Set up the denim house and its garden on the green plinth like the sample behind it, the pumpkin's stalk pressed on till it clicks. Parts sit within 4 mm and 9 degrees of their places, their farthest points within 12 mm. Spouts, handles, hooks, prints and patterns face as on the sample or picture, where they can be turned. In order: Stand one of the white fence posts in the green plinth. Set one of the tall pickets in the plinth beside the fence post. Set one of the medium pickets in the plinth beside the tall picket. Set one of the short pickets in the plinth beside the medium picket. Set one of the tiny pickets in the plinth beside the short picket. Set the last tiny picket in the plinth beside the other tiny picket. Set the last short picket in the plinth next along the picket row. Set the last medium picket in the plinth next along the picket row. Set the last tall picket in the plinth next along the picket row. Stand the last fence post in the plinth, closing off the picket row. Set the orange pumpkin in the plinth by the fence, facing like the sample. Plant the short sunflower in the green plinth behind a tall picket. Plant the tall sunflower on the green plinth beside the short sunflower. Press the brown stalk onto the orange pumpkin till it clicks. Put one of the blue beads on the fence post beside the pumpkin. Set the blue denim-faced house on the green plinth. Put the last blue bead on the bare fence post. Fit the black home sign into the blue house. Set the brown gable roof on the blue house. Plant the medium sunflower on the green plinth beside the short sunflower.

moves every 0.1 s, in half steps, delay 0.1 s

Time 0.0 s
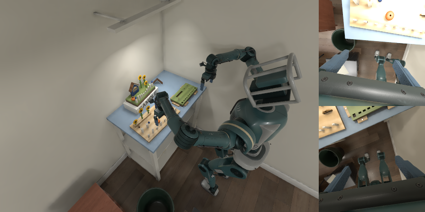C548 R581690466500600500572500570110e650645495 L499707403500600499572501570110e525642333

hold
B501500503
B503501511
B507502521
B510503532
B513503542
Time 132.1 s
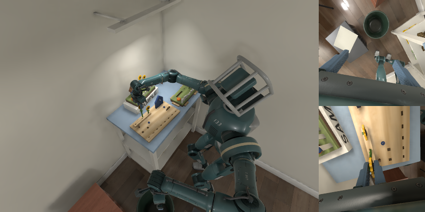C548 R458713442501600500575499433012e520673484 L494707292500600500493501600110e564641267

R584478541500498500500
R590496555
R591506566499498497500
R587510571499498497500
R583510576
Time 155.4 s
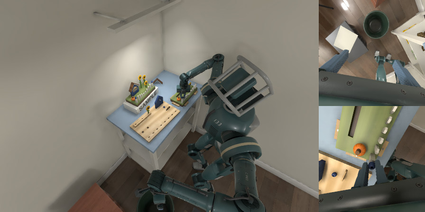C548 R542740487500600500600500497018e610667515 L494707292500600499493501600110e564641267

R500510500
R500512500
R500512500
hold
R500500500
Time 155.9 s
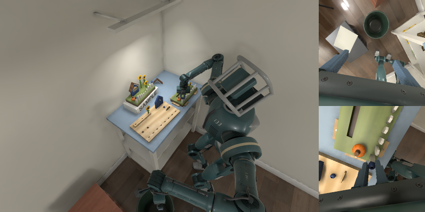C548 R542742487500600500600500497018e609667515 L494707292500600500493500600110e564641267

hold
hold
hold
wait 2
R500500500500500500511
hold
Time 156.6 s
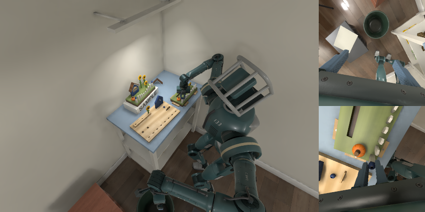C548 R542742487500600500600500497021e609667515 L494707292500600499492501600110e564641267

hold
hold
R500496500
R500482500
R496466501500502500500
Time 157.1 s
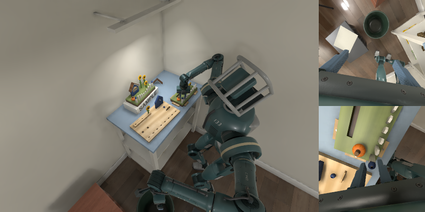C548 R542740487500600500600500497029e610667515 L494707292500600499493501600110e564641267

R479458500500508500500
R457458497500516500500
R430464495501526498500
R411470496500534500500
R404474493500536500500
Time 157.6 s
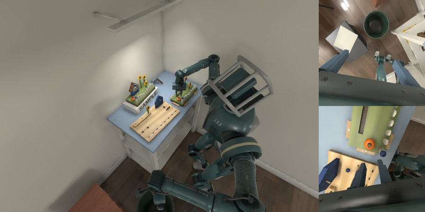C548 R528730486500600500598500479029e596671519 L494707292500600499492501600110e564641267

R404474493500538500500
R402474493500538500500
R404474493502536501500
R410476493501534503500
R420480494499532502500
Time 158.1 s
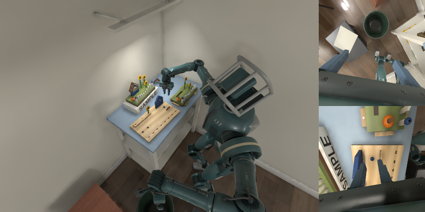C548 R502723484501600500585499447029e568681518 L494707292500600499493501600110e564641267

R434486496499526502500e436512482
R447494496502520501500e449508482
R463506499502514501500e466506487
R477514499
R492510500499502502500
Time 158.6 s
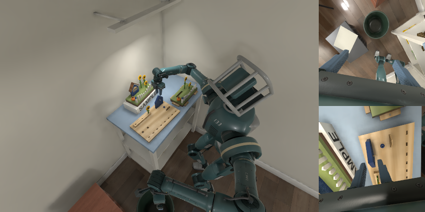C548 R490723483501600500575500433029e556684514 L494707292500600499493501600110e564641267

R498504499
hold
hold
R500516500
R500534500501498498500
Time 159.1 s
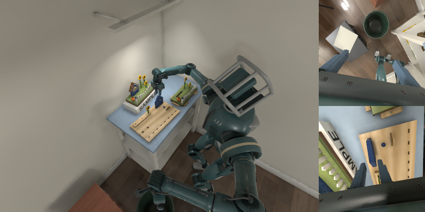C548 R489725483500600500574500433029e557684514 L494707292500600500492501600110e564641267

R500544500
R500544500
R500536500
R500524500
R500510500
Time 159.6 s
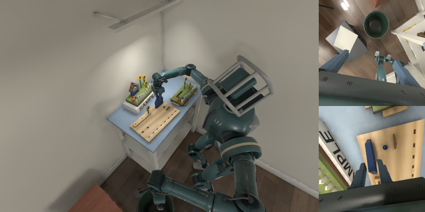C548 R489735483501600500575499434029e557686514 L494707292500600499492501600110e564641267

hold
hold
R500500500500500500472
hold
hold
hold
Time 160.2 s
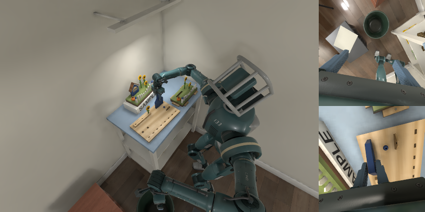C548 R489735483501600500575499434014e557686514 L494707292500600499493501600110e564641267

hold
hold
R500492500
R500478500
R504464501
R514456509
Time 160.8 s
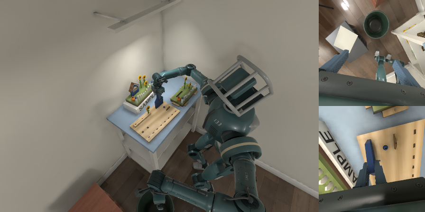C548 R489732483501600500575499434014e557685514 L494707292500600499493501600110e564641267

R533462521
R556474536500498500500
R571484547
R580492552500496500500
R582498553
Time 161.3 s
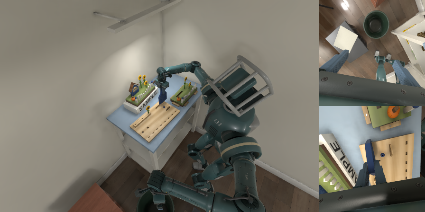C548 R502724492500600500576500435014e575679519 L494707292500600500493501600110e564641267

R584498553500496500500
R583498555e597470497
R581496555500496500500e593476489
R576498551
R570500545501496498500
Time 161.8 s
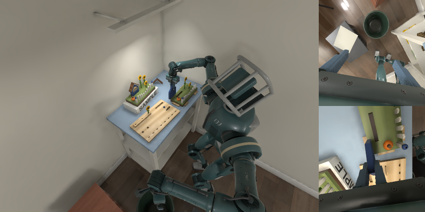C548 R525724506500600500578500438014e602670517 L494707292500600500492501600110e564642267

R558502537
R547508529
R533512521
R519514512
R508510507500498500500
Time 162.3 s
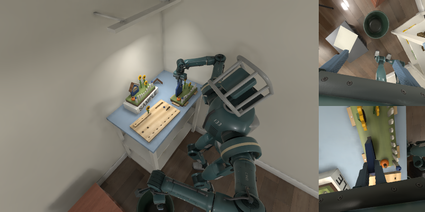C548 R538726515500600500579500439014e613667513 L494707292500600500492501600110e564641267

R501506503
hold
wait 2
R500500500
R501504498
R501508498
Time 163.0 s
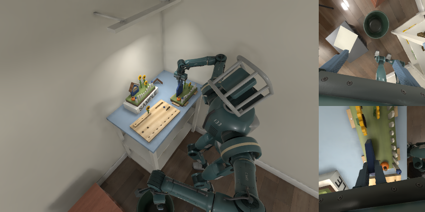C548 R538727515500600500580500439014e613667513 L494707292500600499493501600110e564641267

R500508500
R500508500
R500508500
R500510500
R500512500
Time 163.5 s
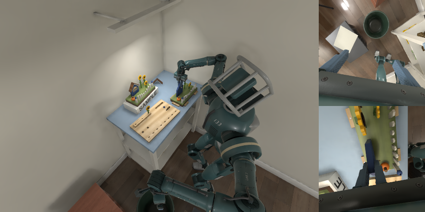C548 R538729515500600500580500439014e613667513 L494707292500600500493501600110e564641267

R500512500
R500512500
R500514500
R500516500
R500518500
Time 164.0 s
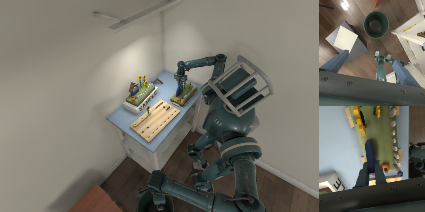C548 R538731515500600500580500439014e613667514 L494707292500600500493500600110e564641267

R500516500
R500514500
hold
hold
R500506500
R500500500498500499510
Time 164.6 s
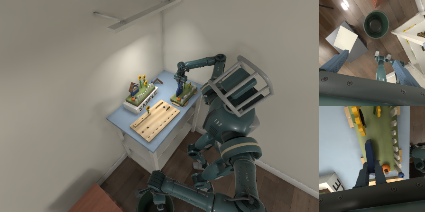C548 R538732515500600500579500439014e613667514 L494707292500600500492500600110e564642267

hold
hold
R500498500
R500496500
R500486500
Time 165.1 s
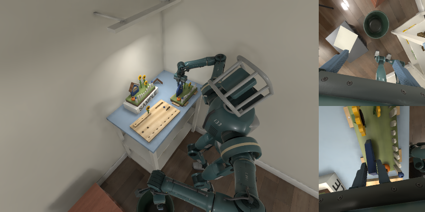C548 R538732515500600500579499439024e613667514 L494707292500600499492501600110e564641267

R500472500
R500454500e506508500
R500444500
R494450494500504500500
R488464486500510500509
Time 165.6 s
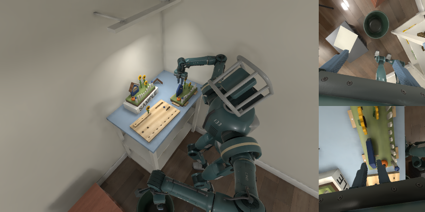C548 R538720514500600500579500438024e613667514 L494707292500600499493501600110e564641267

R476484476500516500500
R468500467500524500500
R461516458500530500500
R454524452500536500500
R451528449500538500500
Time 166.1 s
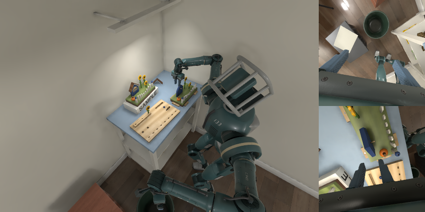C548 R529721505500600500562500421033e603669517 L494707292500600499493501600110e564641267

R450530451500538500500
R452530452500538500500
R451528449499538502500
R451528449499538502500
R450530451500538500500
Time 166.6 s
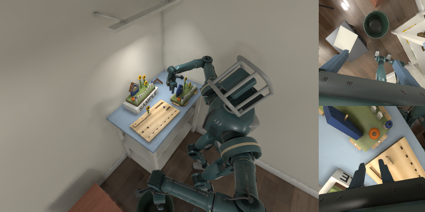C548 R515729491500600500531500405033e585674520 L494707292500600499493501600110e564641267

R452534452500538500500
R453540450500536500500
R456550453499534502500
R461558458499532502500
R470558470500524500500
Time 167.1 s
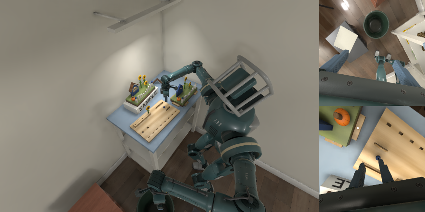C548 R503741479500600500499500400033e568684518 L494707292500600499493501600110e564641267

R481554481500514500500
R490544491
R497532497
R498516499
hold
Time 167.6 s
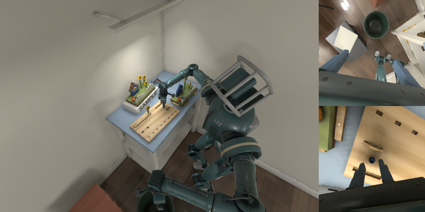C548 R500751476500600500492500400033e564688516 L494707292500600499493501600110e564641267

hold
hold
R502510501
R501520498498500499500
R501526498
R500526500
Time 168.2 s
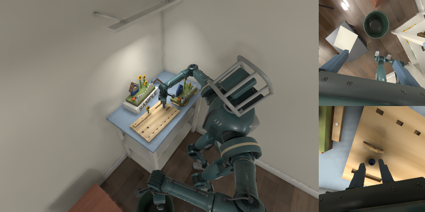C548 R501755476500600499492499400033e563688516 L494707292500600499492501600110e564641267

R500522500
R500514500
R500506500
hold
R501500498500500500467
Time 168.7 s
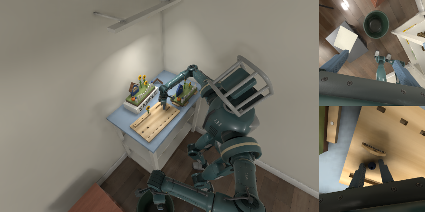C548 R501758476500600500492500400033e563689516 L494707292500600499493501600110e564641267

hold
R500500500
hold
hold
hold
R500496500
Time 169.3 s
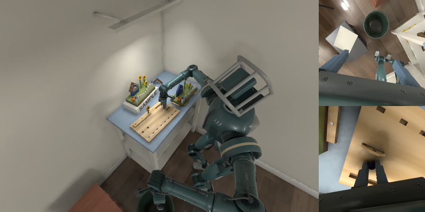C548 R501758476500600499492500400018e563689516 L494707292500600499493501600110e564641267

R500482500
R502462501
R510434503
R523416507
R545420518501496498500
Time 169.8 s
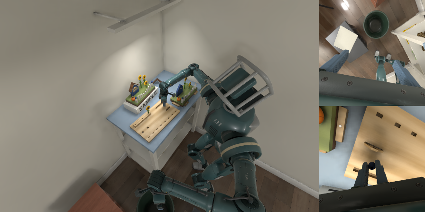C548 R503745476500600499492499400018e566685517 L494707292500600499493501600110e564641267

R568434530501492498500
R587456537500492500500
R595474544500490500500e612442503
R598488549499490497500e619448493
R597494553499490497500e621450481
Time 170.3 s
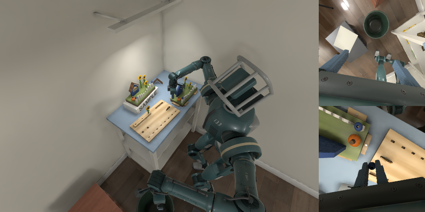C548 R525734487500600500501500400018e593671519 L494707292500600500492500600110e564642267

R595496557500490500500e619452468
R592496560500490500500
R589498563500490500500
R587498569500490500500
R584496572501490498500e584484446
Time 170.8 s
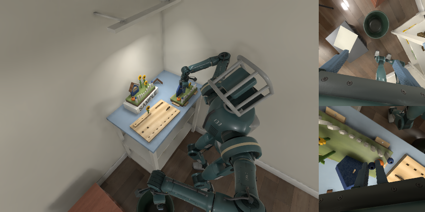C548 R550733504500600499510499400018e623660507 L494707292500600500492501600110e564641267

R582496574501488498500e572494449
R579498577500488500500e558498453
R576498578500490500500e546500460
R568498578503490499500e534504471
R559500573503490499500
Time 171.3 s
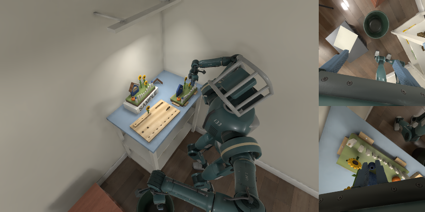C548 R571732524500600499519499402018e638660495 L494707292500600500493500600110e564641267

R547512558500492500500
R535522542500496500500
R518526524
R507522513
R501512504
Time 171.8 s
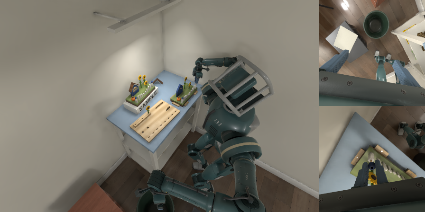C548 R579737534500600499523499403018e640662495 L494707292500600499493501600110e564641267

R500504500
hold
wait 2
R500504500
R501506498
R500508500
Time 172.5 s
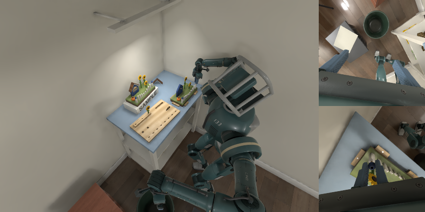C548 R579738534500600500523499403018e640662495 L494707292500600499492501600110e564641267

R500508500
R498508499
R498510499
R500512500
R500512500
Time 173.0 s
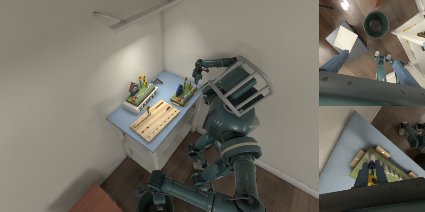C548 R579740534500600500523500403018e639663495 L494707292500600500493501600110e564641267

R500512500
R500510500
R500508500
hold
R500500500
hold
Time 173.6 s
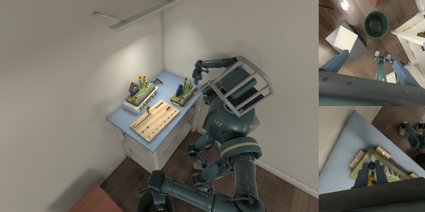C548 R579742534500600500523500403018e639663496 L494707292500600500493500600110e564641267

hold
hold
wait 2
R500500500500500500510
hold
hold
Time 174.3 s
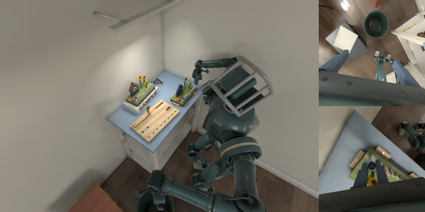C548 R579742534500600500523500403028e639663496 L494707292500600499493501600110e564641267

hold
R500492500
R500474500
R497462495500496500500
R494458486500492500500
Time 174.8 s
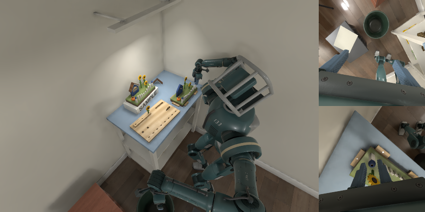C548 R579737534500600500524500403028e640661495 L494707292500600499493501600110e564641267

R489466476500486500540
R483478467500478500500
R475490461500470500500
R472498456500464500500e496504505
R471502453500462500500e496508507
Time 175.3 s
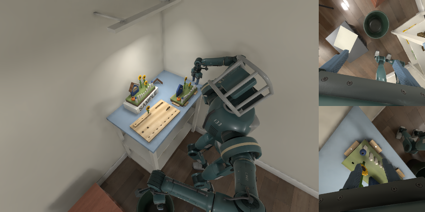C548 R574732525500600500545500411060e640659494 L494707292500600499492501600110e564641267

R469502453500462500500e493506510
R467502452500462500500e488504513
R466502454500462500500e485504516
R466502456500462500500
R465500458500462500500
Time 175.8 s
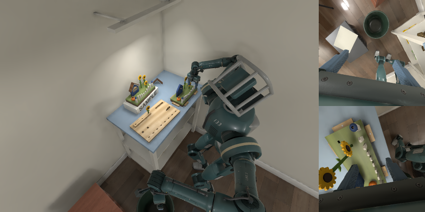C548 R565732512501600500574500433068e636660497 L494707292500600499493501600110e564641267

R465502458500462500500
R465502458500464500500
R462502459500464500500
R462502461500462500500
R460502460499462502500e461516530
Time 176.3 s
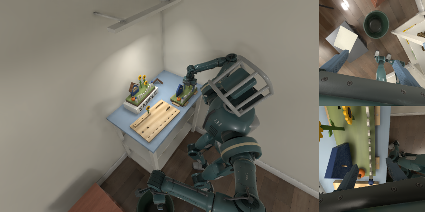C548 R555733501501600501593500462068e628661505 L494707292500600499493501600110e564641267

R460502460497462501500e457518531
R459502462500462500500e453516531
R459502462500462500500
R459502464500462500500
R458502466500462500500
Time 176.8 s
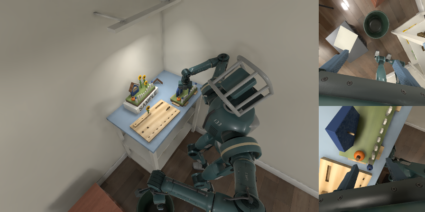C548 R544733491500600500600500498068e614665513 L494707292500600499492501600110e564641267

R456502465500462500500
R454502467500462500500
R454502467500464500500
R456502467500464500500
R455502469499462502500
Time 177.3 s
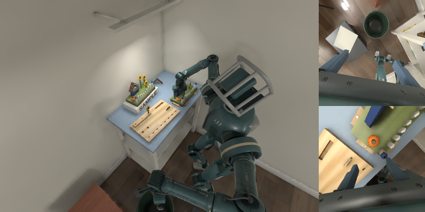C548 R531734481500600500595499532068e596671518 L494707292500600499493501600110e564641267

R453504471499462502500
R452506473500462500500
R450512472500462500500
R454518473500464500500
R457524476500468500500
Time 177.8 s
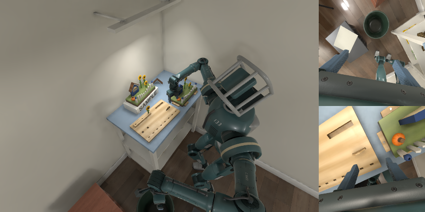C548 R518737474500600500577500563068e578678519 L494707292500600499493501600110e564641267

R462534482500474500500
R469544486500480500500
R480544490499488502500
R491536495
R498524499
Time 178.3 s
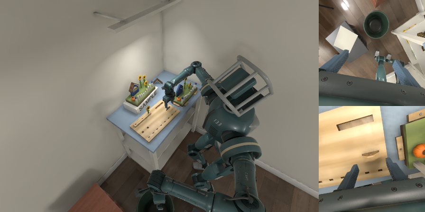C548 R512747470500600500567500575068e569683518 L494707292500600499493501600110e564641267

hold
R500502500
hold
hold
R498514499501500498500
R496528501
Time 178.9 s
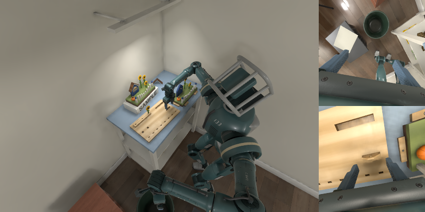C548 R511749470500600500567500575068e569684518 L494707292500600499493501600110e564641267

R497536501
R500538500
R500532500
R498520499
R500510500
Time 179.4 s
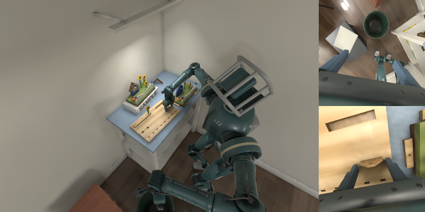C548 R511758470501600500567500575068e567686517 L494707292500600499493501600110e564641267

hold
hold
R500498500500500500460
R500498500500500500460
R500500500500500500460
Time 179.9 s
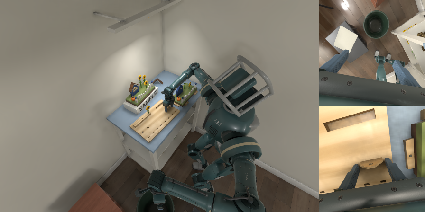C548 R511758470501600500567500575056e567686517 L494707292500600499493501600110e564641267

R500500500500500500460
R500500500500500500490
R500500500500500500490
R500498500500500500490
R500486500
R500468500
R506446502
